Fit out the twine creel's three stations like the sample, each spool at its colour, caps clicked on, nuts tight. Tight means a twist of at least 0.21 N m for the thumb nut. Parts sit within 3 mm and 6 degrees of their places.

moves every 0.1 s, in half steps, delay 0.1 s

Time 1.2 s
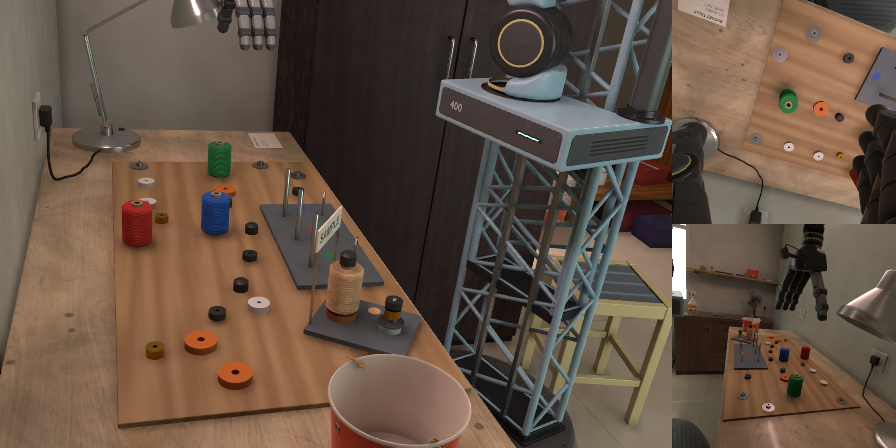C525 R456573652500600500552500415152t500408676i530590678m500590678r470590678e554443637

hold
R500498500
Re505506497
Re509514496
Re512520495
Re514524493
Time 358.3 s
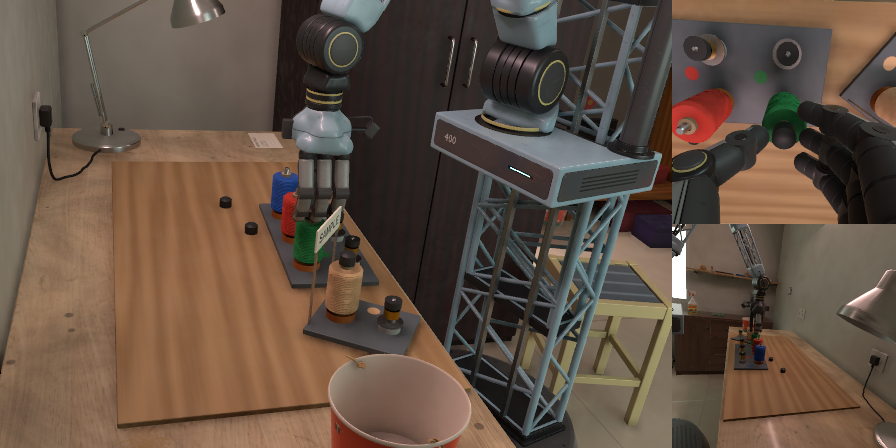C525 R505623534500600500525500403030t500472676i530522678m500526679r470523678e562460571

R500478500
R498464501t500498500i500502500m500501500r500502500
R491456512500502500500
R479456525500504500500
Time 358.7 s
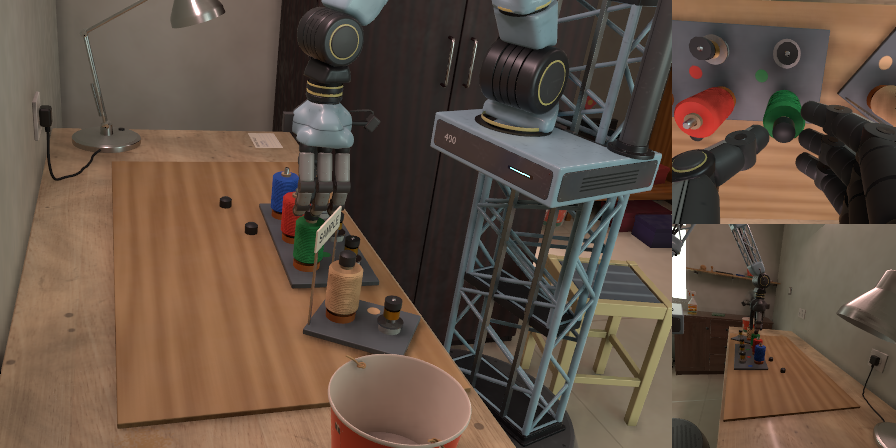C525 R504617534500600500525500403031t500472676i530526678m500526678r470525678e566457575

R460470547500510500500m500501500
R445486566500518500500
R436502576500522500500e476506512
R433512579500522500500e467512506
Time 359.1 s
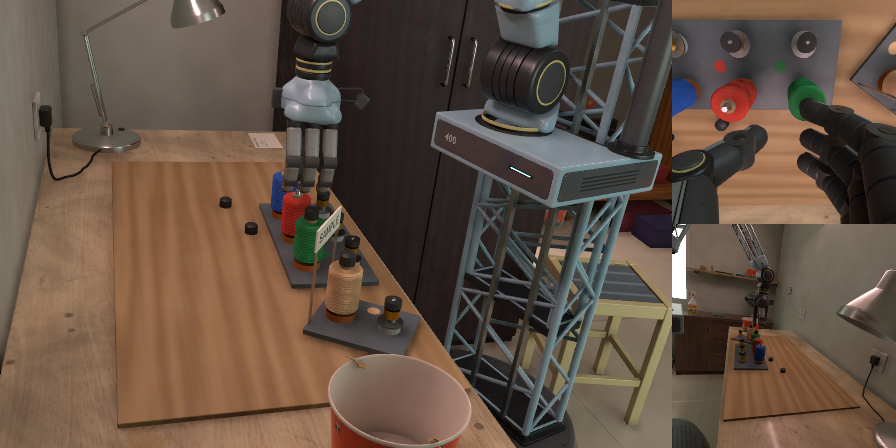C525 R496612545500600500516500401033t500471676i530527678m500527678r470526678e564457580

R436524578500522500500
R438536575500522500500
R445554566500524500500
R454570554502524501500
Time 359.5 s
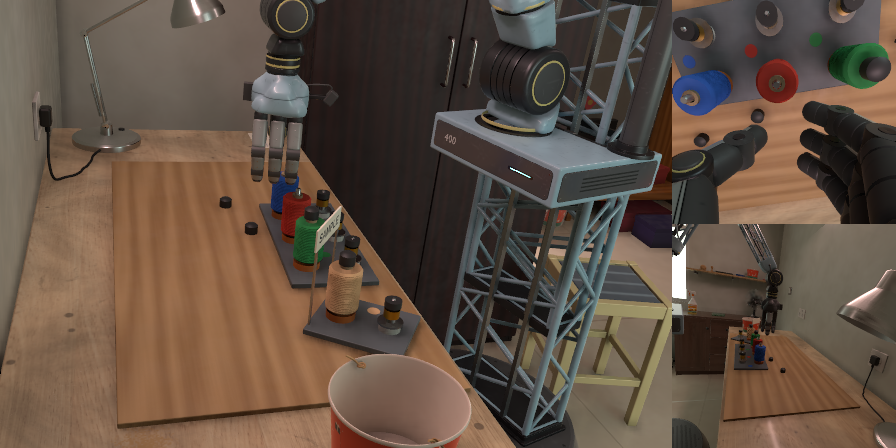C525 R483618561501600499500499400033t500471676i530527678m500527678r470526678e553461581

R467582539502522501500
R477582525501518502500
R488572515499514502500
R494560507499510502500
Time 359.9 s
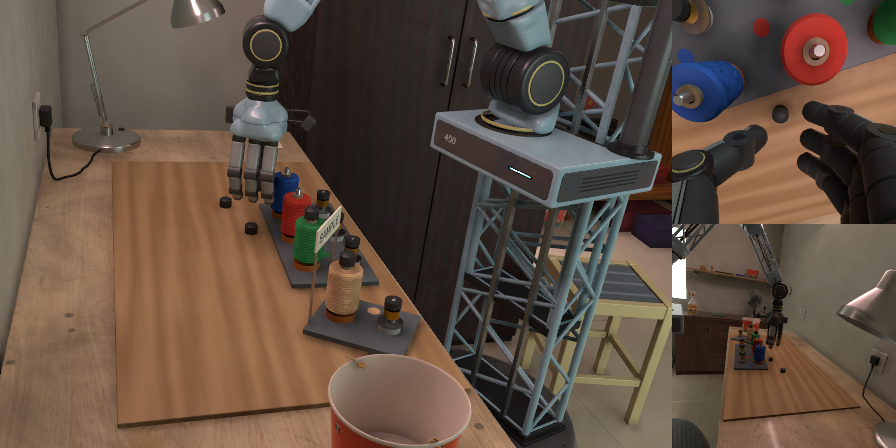C525 R476634569501600500485500401033t500471676i530527678m500527678r470526678e539470578

R499542504
R500528500
R500512500
R500504500
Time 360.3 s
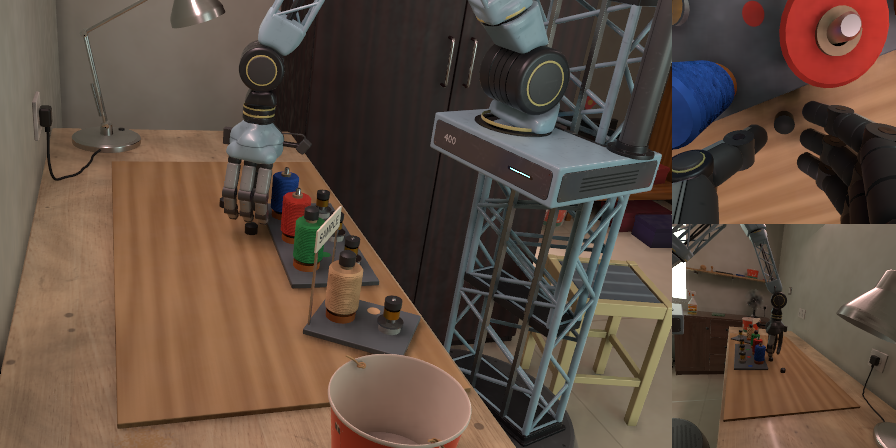C525 R476643570500600500482500402033t500471676i530527678m500527678r470526678e534474577

hold
hold
R502510501
R502520501
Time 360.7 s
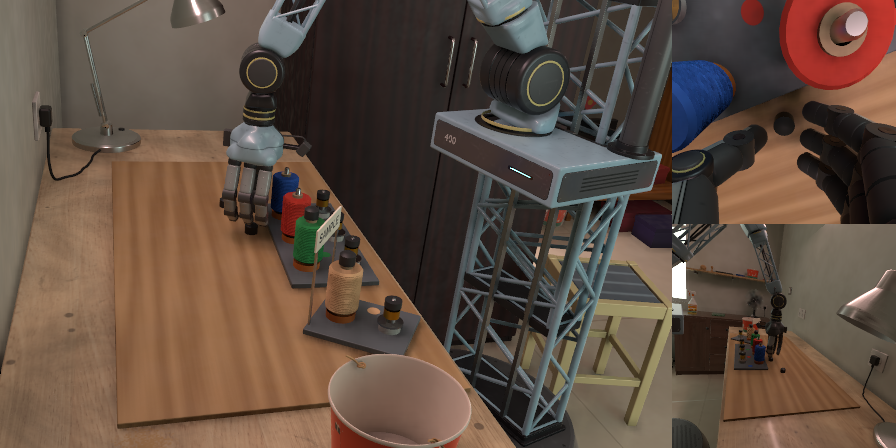C525 R476643570500600500482500402033t500471676i530527678m500527678r470526678e535473577

R502528501
R500528500
R499522502
R499514502t500502500i500499500m500498500r500499500
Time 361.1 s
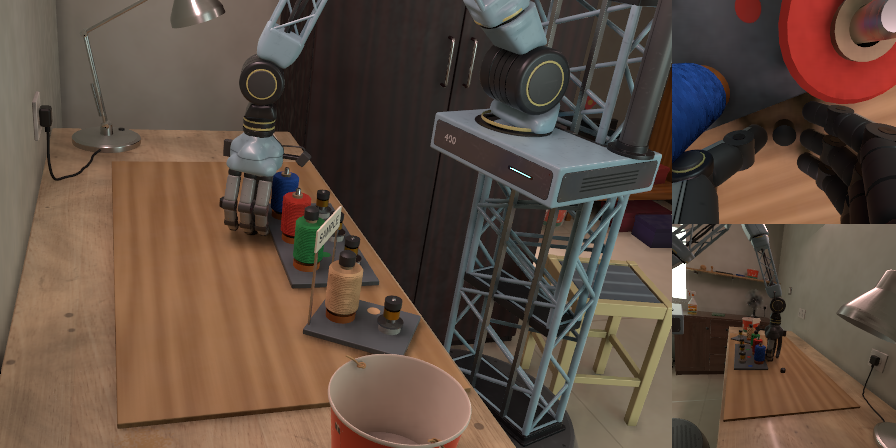C525 R476648570500600500482500402033t500471676i530527678m500527678r470526678e531476576

R500506500t500505500i500496500m500495500r500496500
hold
R500502500t500505500i500496500m500495500r500496500
Rt500505500i500496500m500495500r500496500
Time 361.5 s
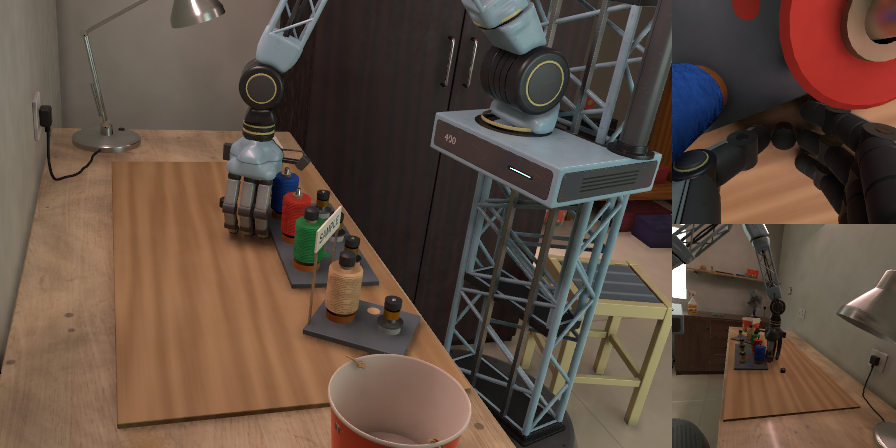C525 R476650570500600500482500402025t500474676i530523678m500523678r470523678e530478576

R500500500t500501500i500496500m500499500r500496500
Ri500496501m500501500r500496501
Rt500503499i500501500m500498499r500501500
Rt500506498i500500499m500496499r500500499
R500498500t500507498i500500499m500495499
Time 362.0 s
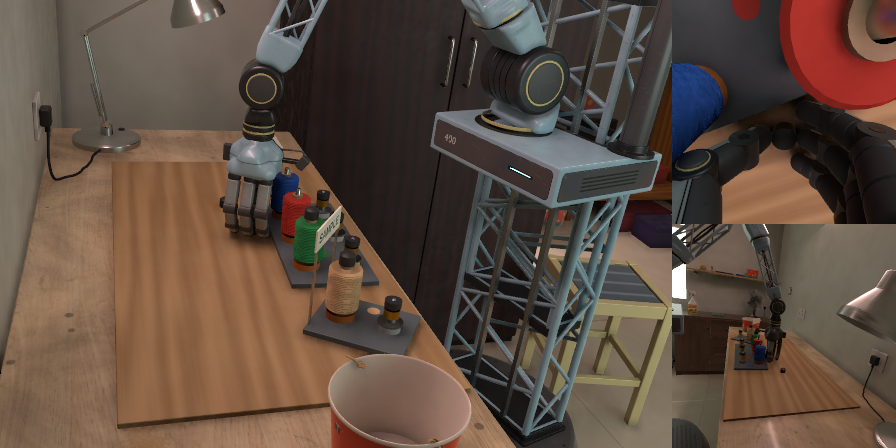C525 R476650570500600500482500402024t500476676i530520678m500523678r470520678e529478576

R500488500i500499499
R500472500m500494498e521484497
R502448501500494500500i500499500m500493498e538470504
R503426503500486500500e552456516
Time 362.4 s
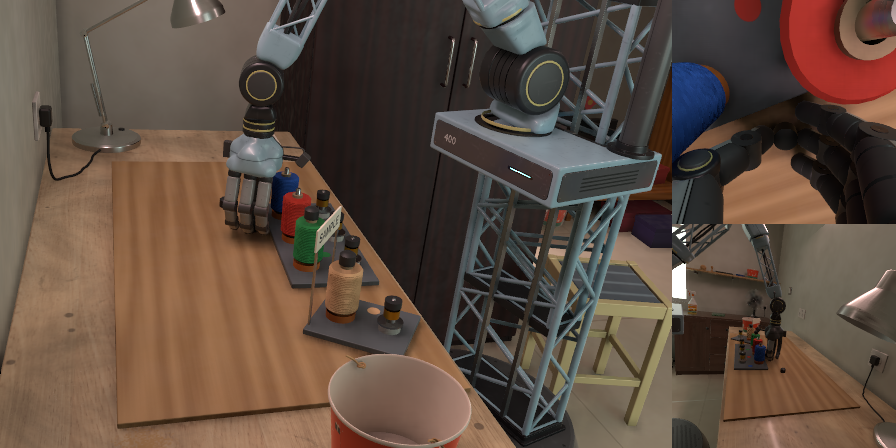C525 R476646570500600500482500402022t500478676i530519677m500523679r470519677e534474576

R508410510500476500500e563448529
R512406518500470500500
R521410529501468498500
R530418541501468498500
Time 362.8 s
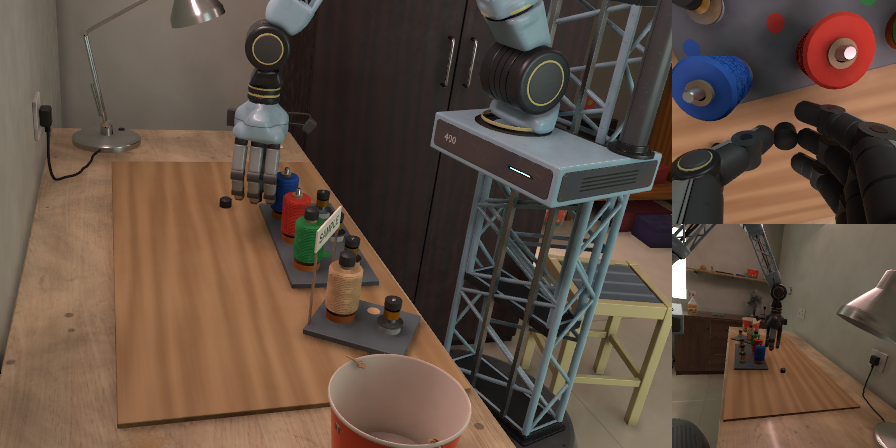C525 R478628572499600499500499400022t500478676i530519677m500523679r470519677e548463584

R540440552502470499500
R546462558502474501500
R542484553500480500500
R534498544501486498500
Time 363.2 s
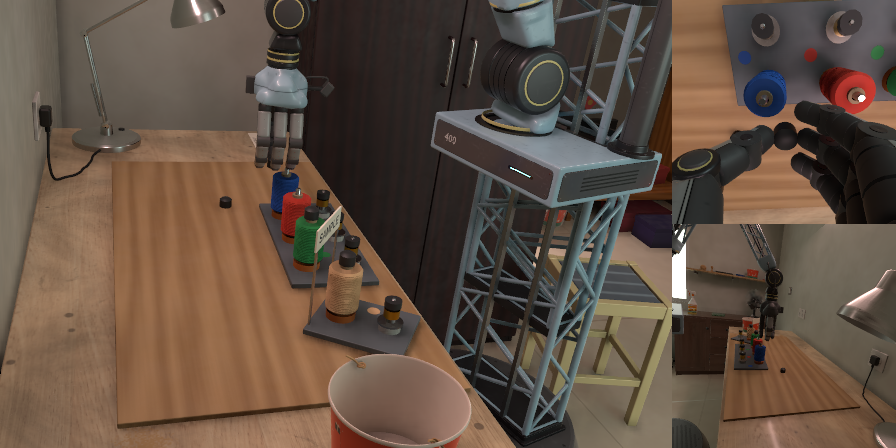C525 R487616582499600500520500402022t500478676i530519677m500523679r470519677e559456594

R520510526
R510516511501498498500
R501512502
hold
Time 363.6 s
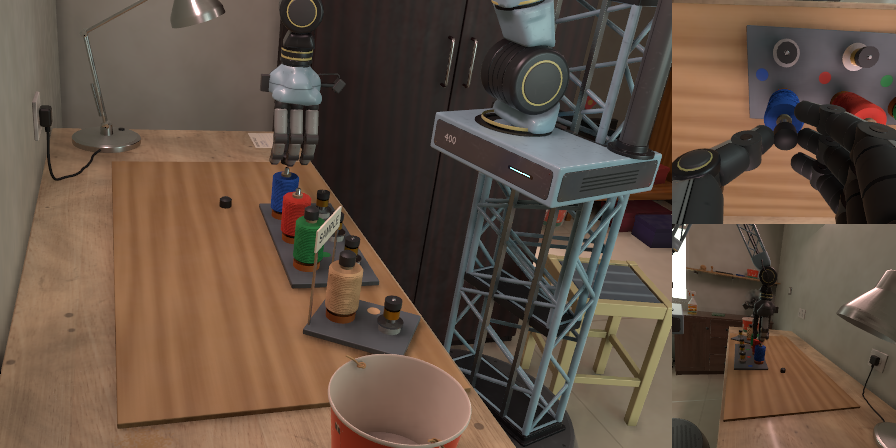C525 R491618587500600500525500403022t500478676i530519677m500523679r470519677e560456595

hold
hold
R500502500
R502506501
R502510501
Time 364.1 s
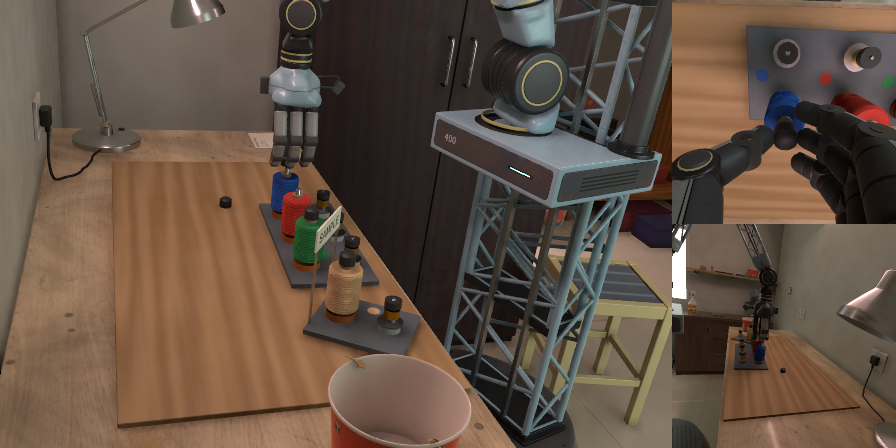C525 R491619587500600500525499403022t500478676i530519677m500523679r470519677e559456595

R500510500
R500510500
R500508500
R502510501
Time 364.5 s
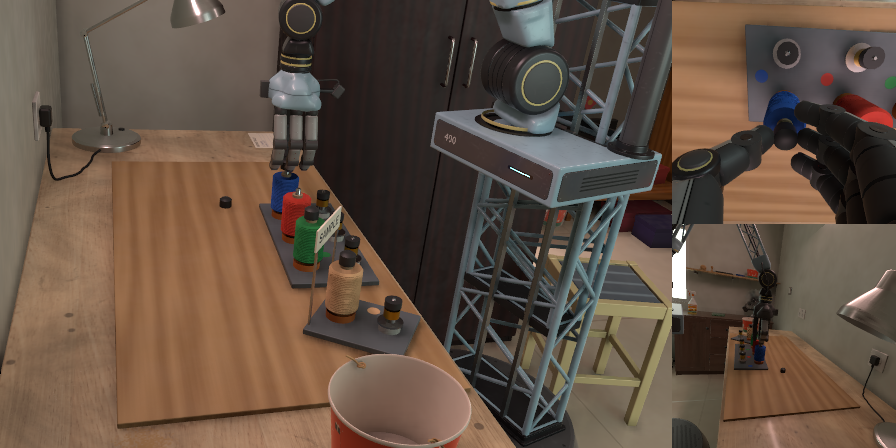C525 R491621587500600500525499403022t500478676i530519677m500523679r470519677e557457594

R500510500
R500508500
hold
hold
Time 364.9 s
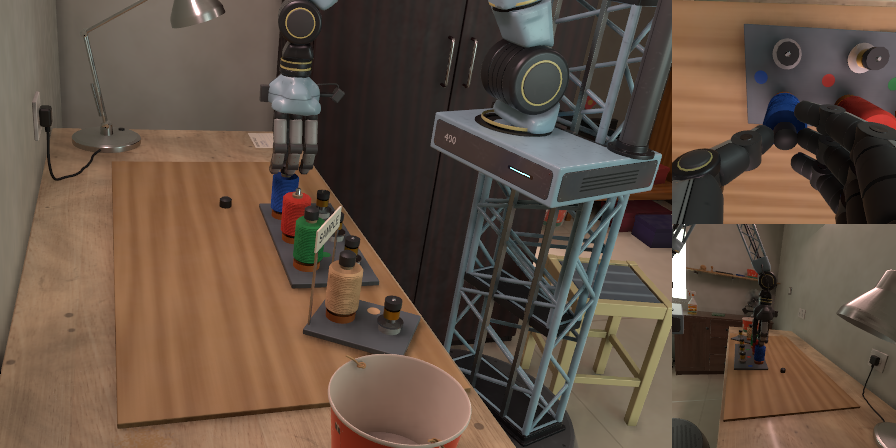C525 R491623587500600500525500403022t500478676i530519677m500523679r470519677e556457594

Rt500503499m500494498
R500502500t500501500m500498500
Rt500499500m500501500
Ri500501500r500501500
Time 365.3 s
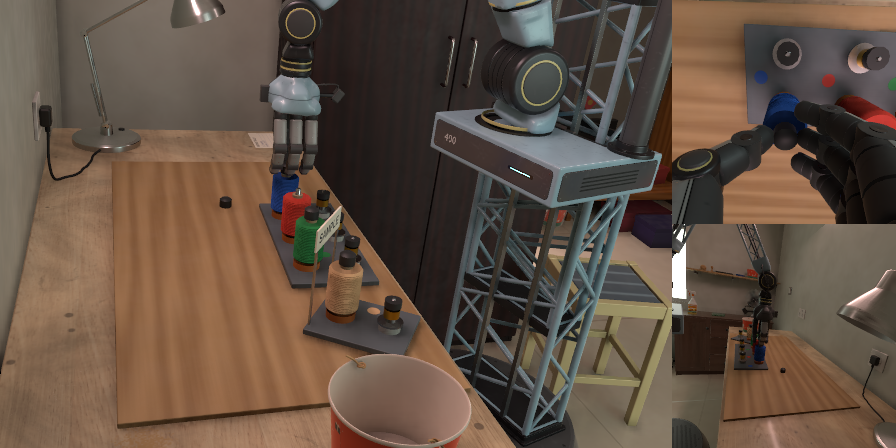C525 R491623587500600500525500403023t500478676i530519677m500523679r470519677e555458594

Rt500499500i500502500m500501500r500502500
R500500500t500499500m500501500
R500496500t500497500i500503500m500503500r500503500
R500494500i500503500r500502500
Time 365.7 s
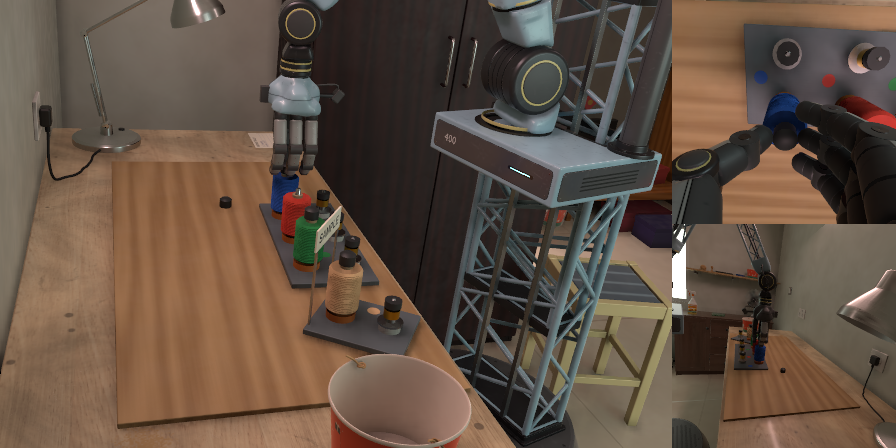C525 R491623587500600500525499403025t500476676i530520677m500525679r470521677e555458594

R500486500i500503500m500501500
R500480500t500502500i500500501m500496499r500501501
R500480500t500505500i500497501m500493499r500497501
R501484498r500497501
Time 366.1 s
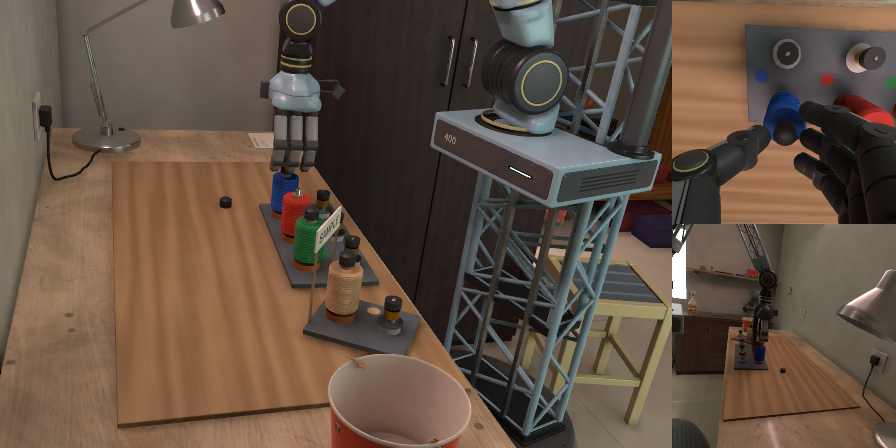C525 R491620587500600500525500403027t500475676i530523678m500525678r470523677e558456595

R499490498t500505500i500495500m500495500r500496500
Rt500505500i500494500m500495500r500495500
R500498500t500505500i500494500m500495500r500495500
Rt500505500i500495500m500495500r500495500
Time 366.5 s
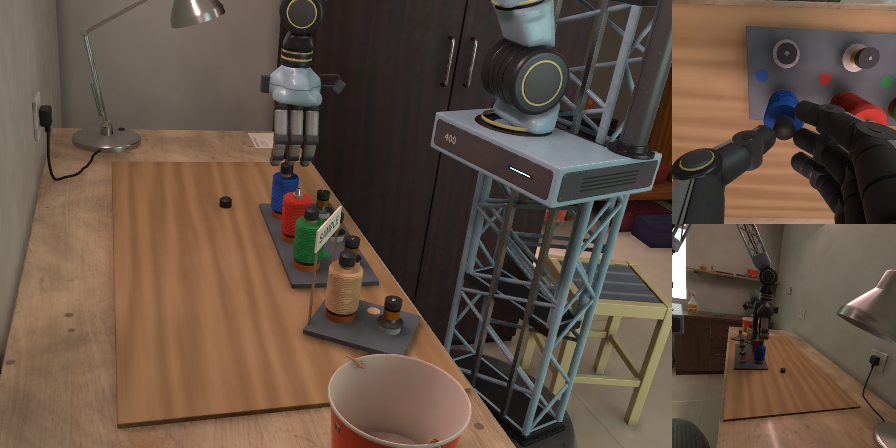C525 R491618587500600500525500403016t500480676i530518678m500519678r470519678e559456595

Rt500505500i500494500m500495500r500495500
Rt500505500i500494500m500495500r500495500
Rt500505500i500494500m500495500r500495500
Rt500505500i500495500m500495500r500495500
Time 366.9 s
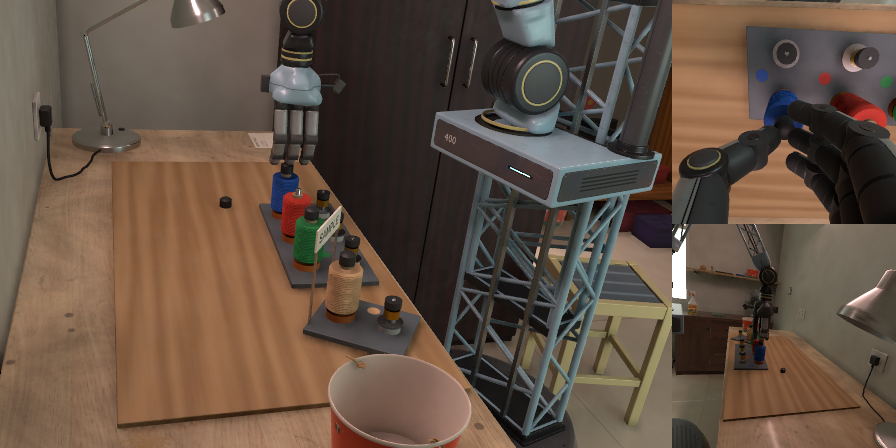C525 R491618587500600500525499403003t500486676i530510678m500512678r470512678e560456595

R500502500t500504500m500495500r500495500
R500504500t500507497i500496498m500496498r500497498
R500510500t500516492i500491496m500491496r500492496
R500514500t500512495i500494498m500493498r500495498
